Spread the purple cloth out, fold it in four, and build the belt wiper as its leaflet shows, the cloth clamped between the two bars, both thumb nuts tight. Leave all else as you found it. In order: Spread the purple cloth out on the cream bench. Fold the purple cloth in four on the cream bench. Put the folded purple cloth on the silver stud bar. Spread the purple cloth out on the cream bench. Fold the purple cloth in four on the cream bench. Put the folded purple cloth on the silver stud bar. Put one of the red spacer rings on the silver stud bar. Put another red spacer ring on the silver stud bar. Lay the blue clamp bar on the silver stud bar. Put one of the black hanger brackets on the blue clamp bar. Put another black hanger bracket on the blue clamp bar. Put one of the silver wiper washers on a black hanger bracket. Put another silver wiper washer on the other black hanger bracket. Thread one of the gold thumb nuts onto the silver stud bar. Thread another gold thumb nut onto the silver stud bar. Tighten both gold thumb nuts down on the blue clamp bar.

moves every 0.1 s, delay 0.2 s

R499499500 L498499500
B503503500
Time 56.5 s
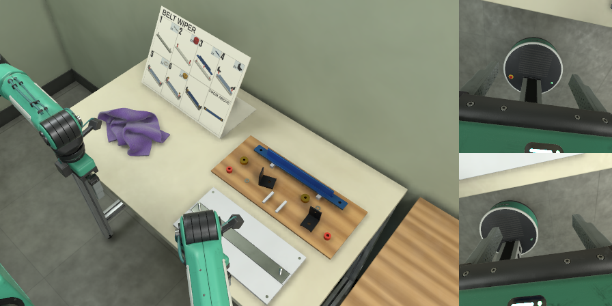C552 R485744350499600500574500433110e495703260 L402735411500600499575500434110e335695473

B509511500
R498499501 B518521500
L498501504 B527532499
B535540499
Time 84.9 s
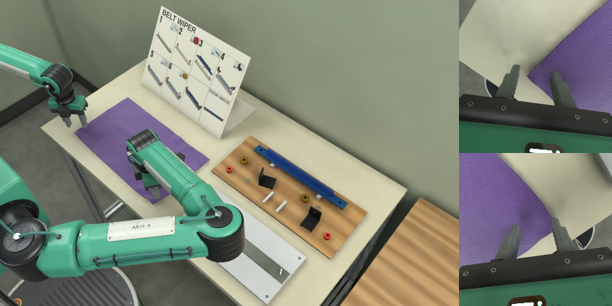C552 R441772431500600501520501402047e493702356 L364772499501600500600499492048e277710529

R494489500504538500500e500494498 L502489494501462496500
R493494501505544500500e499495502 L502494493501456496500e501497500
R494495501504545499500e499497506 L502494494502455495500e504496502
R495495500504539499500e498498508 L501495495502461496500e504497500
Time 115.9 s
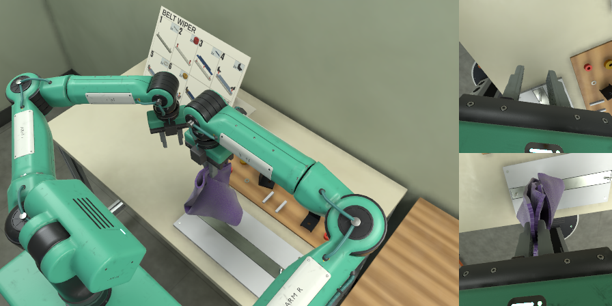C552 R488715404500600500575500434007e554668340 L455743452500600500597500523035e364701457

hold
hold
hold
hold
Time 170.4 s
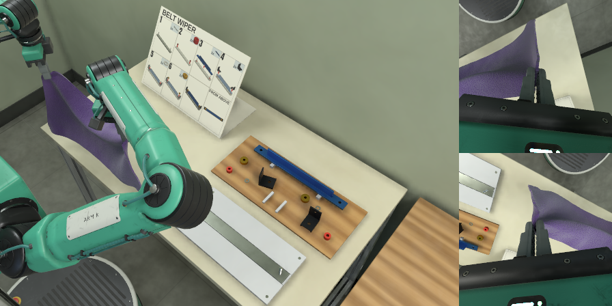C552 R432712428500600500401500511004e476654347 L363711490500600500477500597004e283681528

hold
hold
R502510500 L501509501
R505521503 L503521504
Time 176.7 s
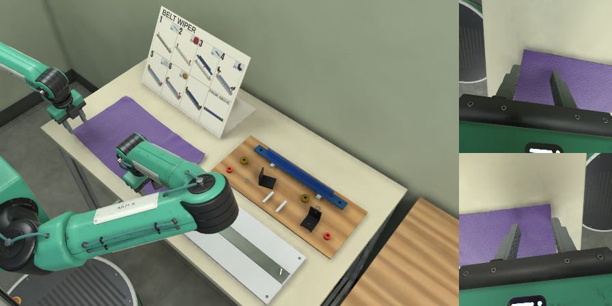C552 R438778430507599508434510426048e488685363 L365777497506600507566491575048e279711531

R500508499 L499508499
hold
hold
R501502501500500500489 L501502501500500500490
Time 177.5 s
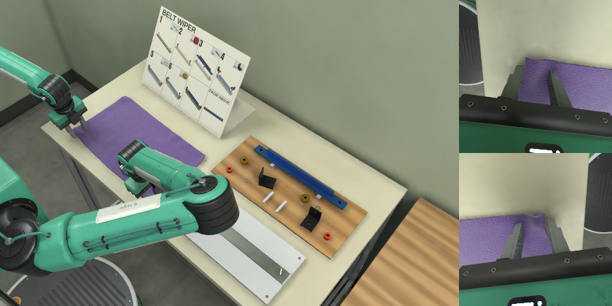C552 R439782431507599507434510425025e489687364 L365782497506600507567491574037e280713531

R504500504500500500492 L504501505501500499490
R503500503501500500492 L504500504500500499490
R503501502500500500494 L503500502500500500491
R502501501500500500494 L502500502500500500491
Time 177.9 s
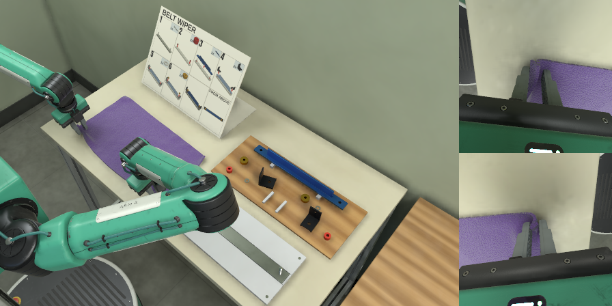C552 R440782432507600507434510425012e489687365 L367782499506600507566490574018e280713531

R501500500500500500495 L500501501500500500495
R500500500500500500495 L500501500500500500495
R500501500500500500495
hold
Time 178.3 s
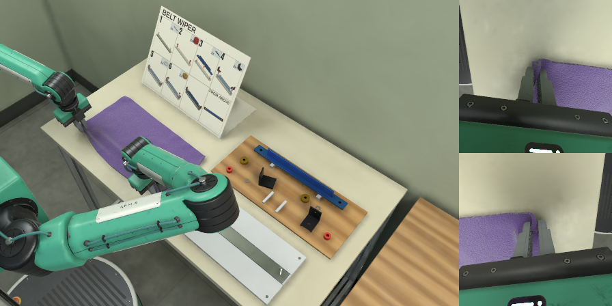C552 R441782433507599507434510425010e489687365 L368782500506600507566490574007e281713531

hold
R503492502499500502500 L502492503499500501500
R506482506497500503500 L506482506497500503500e506488502
R510473511495500504500 L510472510495499505500
R512468513493500505500e496485503 L513468513494500507500
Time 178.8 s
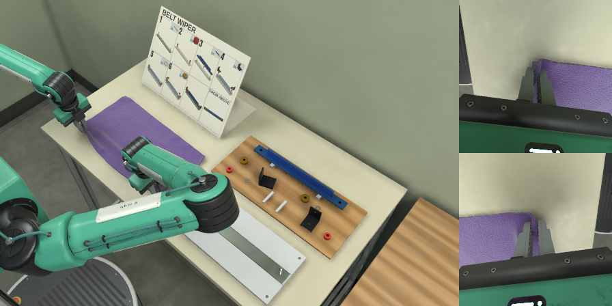C552 R442779434505600505434507425009e489686364 L369778502505600505566493574005e282711532

R516469517491500507500e496488508 L517469516492500508500
R519474521490500508500e496494516 L521474518491500509490
R521481525489501510500e497502522 L525481522490500510500
R523487527489501510500e497508528 L527487524489500510500
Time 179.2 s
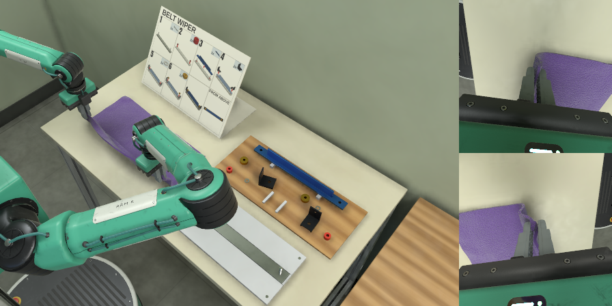C552 R447768440497600495434495425009e487681366 L374767507496600496566506575005e289705533

R524497528489500511500e496513534 L527497526489500511500
R524505526489500510500 L525505525490500510500
R520509522491500508500 L520509521491500509500
R514508515494500505500 L514508515494500506500
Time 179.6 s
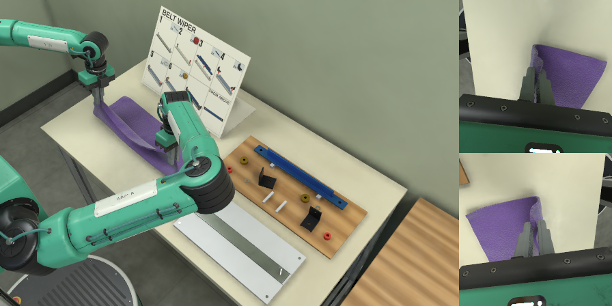C552 R457764452482596479436472428009e485685379 L385764518482596480564527572004e306705533

R507504507497500502500 L507504507497500503500
hold
hold
R499500499500500500490
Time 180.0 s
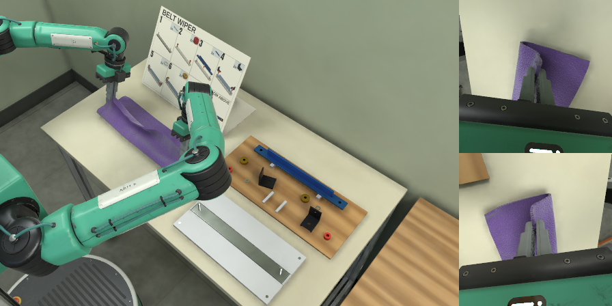C552 R462767458475593471438462431004e484689385 L391767524475593472562538569004e312707532

hold
hold
hold
hold
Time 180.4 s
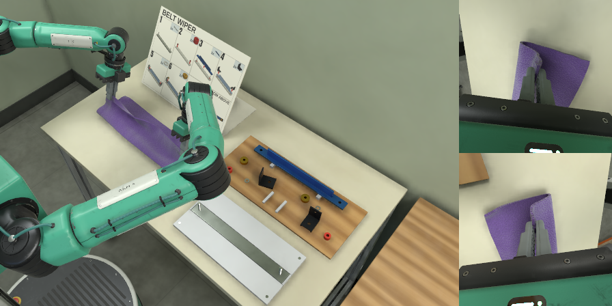C552 R462767458475593471438462431004e484689385 L391767524475593472562537569004e312707532

hold
hold
hold
hold
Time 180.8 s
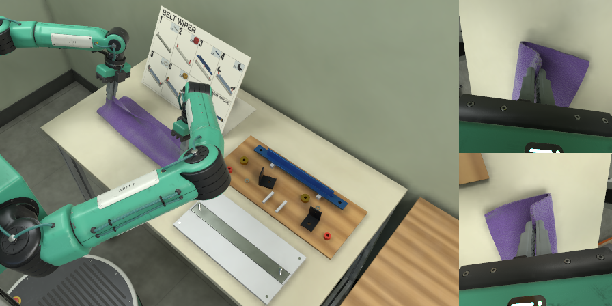C552 R462767458475593471438462431004e484689385 L391767524475593472562537569004e312707532

hold
R504504504 L506504504499500501500
R507509509499500501500 L512510508498500502500
R509515511498500502500 L514515510498499503500
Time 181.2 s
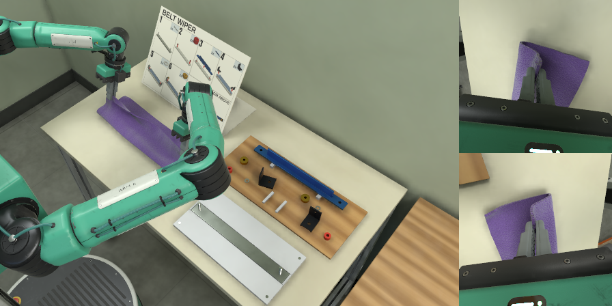C552 R462767458475593471438462431004e484690386 L391767524475593472562537569004e314708532

R508517510498500502500 L512517510498499502500
R506517507498500502500 L508517506499500502500
R503515503 L504516503499500501500
R501509500 L500510501
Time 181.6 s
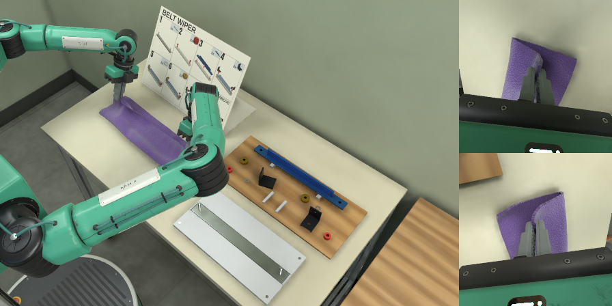C552 R466774463473591469439459432004e482696392 L396773529473591468560542568004e321712531

R499504499
hold
R499499499
L500499499
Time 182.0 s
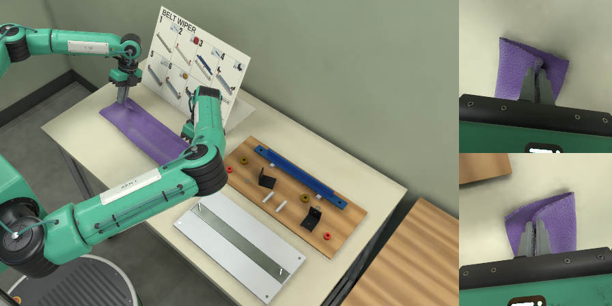C552 R467777463473591469440458432004e482697393 L397777529472591468560542568004e322713530

R499498499500500500522 L500499498500500500521
R497497497 L497497496
R495496494500500500534 L494495494500500500539
R493495492 L493494493
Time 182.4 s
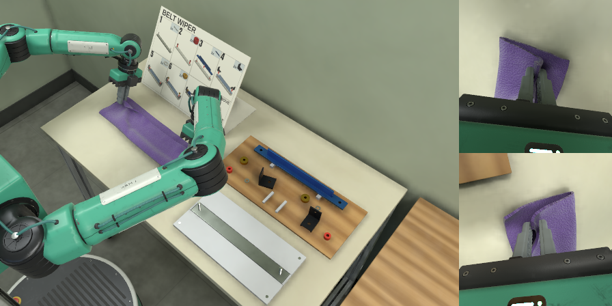C552 R466777463473591469440458432026e482697393 L397777529472591468560542568025e322713530

R494493493 L494494494
R500488499 L500488500
R506482505e496492507 L506482506500502500514
R511476505501498500500 L509477510502508498500
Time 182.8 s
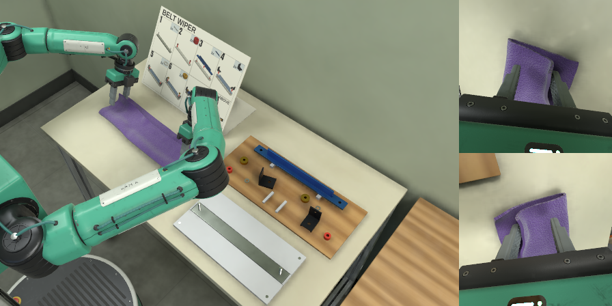C552 R465774461473591469440458432046e483695391 L395774527472591468560542568046e320712531

R515474500502496499500 L507478510504516496500
R515477485503493497500 L501484507506527492500
R515481471504489496500 L496493501507537488500
R517483458506486495500 L493498498506543484500e477492505
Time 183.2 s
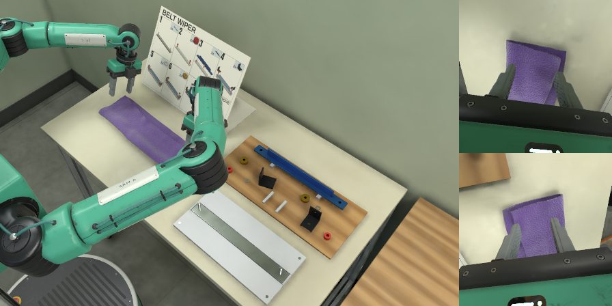C552 R470765461476592469443461428046e483690388 L398766531472594479576535555060e322707531

R520481452508484495500 L493499497504545483500
R521480450508483495500e509488441 L494498496501546483500
R521480450508482496500e505489441 L495498495498546483500
R520480450508482496500 L494499494495545483500
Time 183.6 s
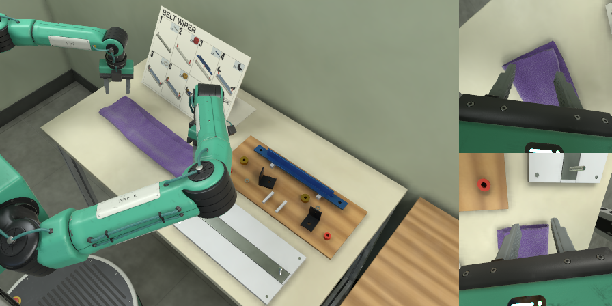C552 R478757442488596476458473413046e488684366 L395766530489599500599511499060e309705533

R520480449508482497500 L494499493493543484500
R520480448509482497500 L495498493493536487500
R519480449509483498500 L496498494494526492500
R518481452508484499500 L497499496496515496500
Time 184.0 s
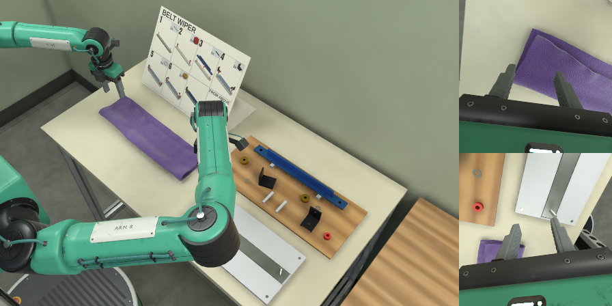C552 R487750422498599487482487403046e488684337 L393765528510599493581488443060e296709533

R516483457507485499500
R512487467506489499500
R508490477504492500500
R503494488
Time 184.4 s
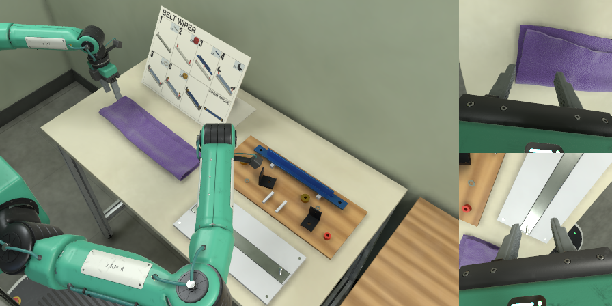C552 R494743404501600499502499400046e484692313 L393765527513598488572483433060e294710533

L499500500
R499499500
hold
L499501499
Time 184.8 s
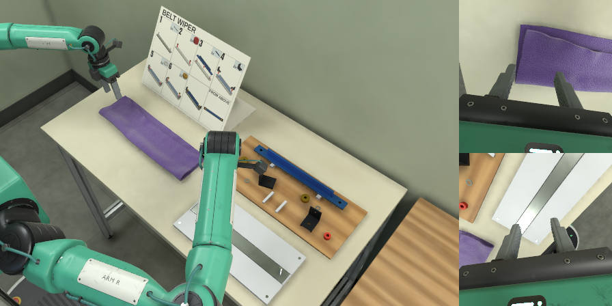C552 R495742401500600500506500400046e482693310 L393765527512598488572483433060e294710533

L498508499
L498516499
L498523499
L498524499
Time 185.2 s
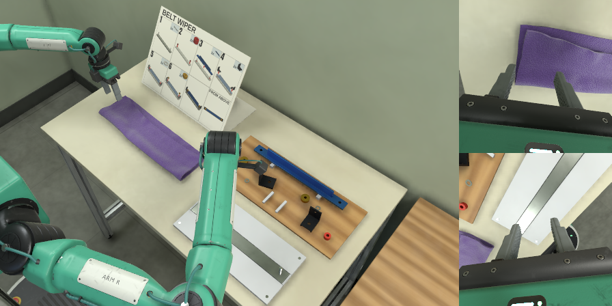C552 R495742401500600500506500400046e482693310 L393769527512598488572483433060e294712533

L498521499
L498517499
L499515499
L499513499
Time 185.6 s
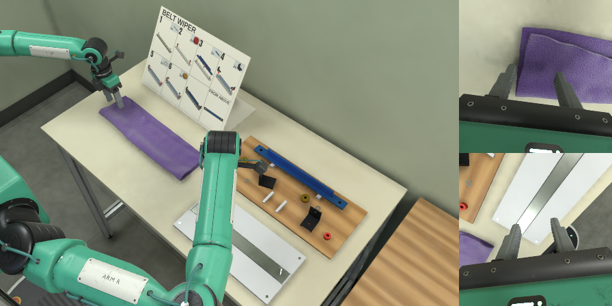C552 R495742401500600500506500400046e483693310 L392778527512599488572483433060e294716533

L499507500
hold
hold
hold
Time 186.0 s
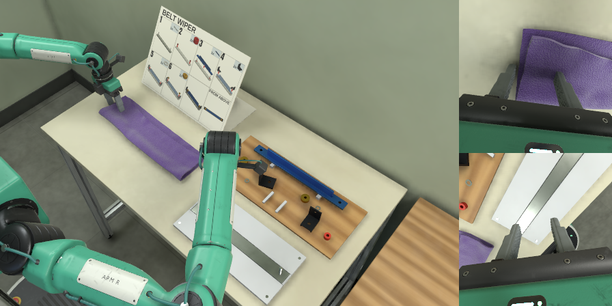C552 R495742401500600500506500400046e483693310 L392780527512599489572483433060e294717533

L501503498499500499490
L502502497499500499490
L504501495499500499490
L504500494500500499490e507499500
L505500494500501499490e507499500
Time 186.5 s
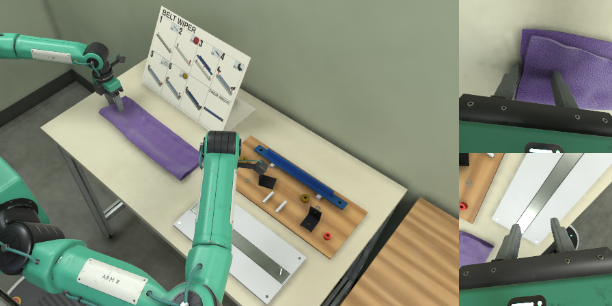C552 R495742401500600500506500400046e483693310 L393780526512599489573483433048e295717533

L504499494499501499490e506500500
L503498495499500499490e505500500
L502498496500500499490
L502498497500500500490
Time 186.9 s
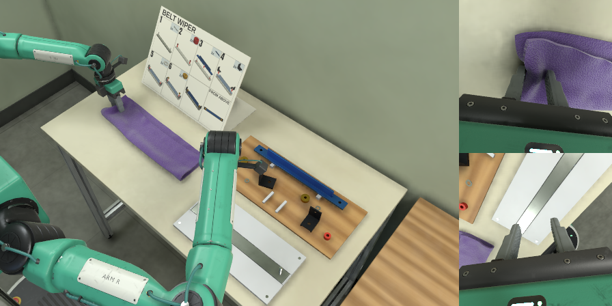C552 R495742401500600500506500400046e483693310 L395781524512599488572483433028e296717533

L502499497500500500490
L502499498500500500491
L500500499500500500494
L499500499500500500495
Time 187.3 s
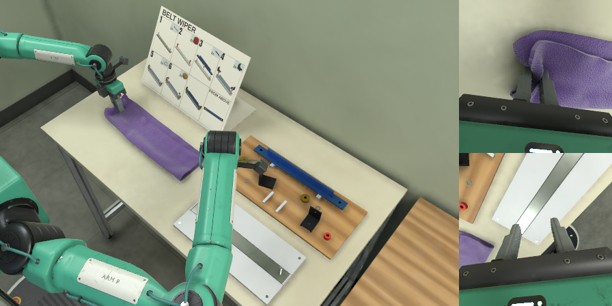C552 R495742401500600500506500400046e483693310 L396780523513598488572483433011e298716533

hold
L499500500
hold
L499498499
L502490497502500502500
L506480494504500504500
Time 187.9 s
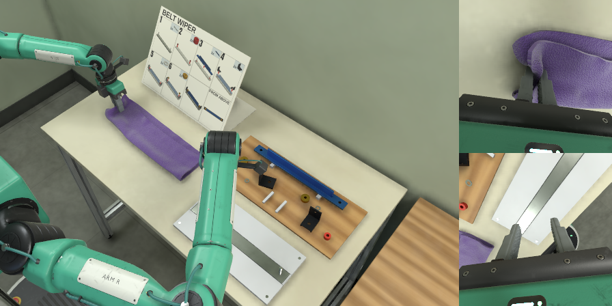C552 R495742401500600500506500400046e483693310 L396780523513598488572483433008e298716533

L511469489506500506500
L514461485508500507500
L517458482508500507500
L520459479507500507500
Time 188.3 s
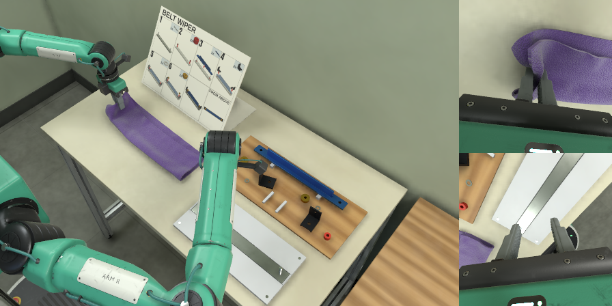C552 R495742401500600500506500400046e483693310 L401769519505600495573493432008e307710533

L524462475506500507500
L528466472506500506500e548475486
Re500496502 L532471468506500505500e552477482
L535476464505500505500e555481477
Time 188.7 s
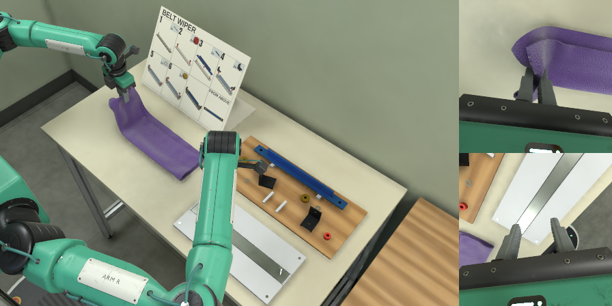C552 R495742401500600500506500400046e483693310 L410755511496600503573505432008e324699529

L537485461505500505500e556487473
L539493460505500504500e556492469
L539501460504500504500
L539507461504500503500
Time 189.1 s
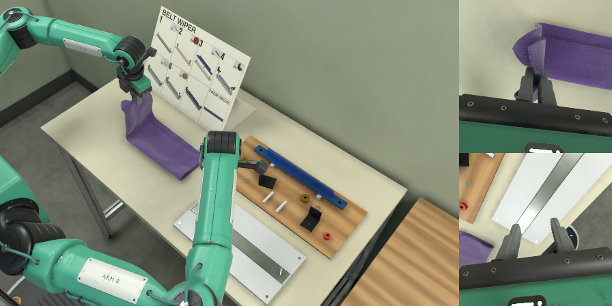C552 R495742401500600500506500400046e482692310 L425746496489599510572515433008e347693519

L537512462504500503500
L534516464503500502500
L530520468502500502500
L527522471502500501500
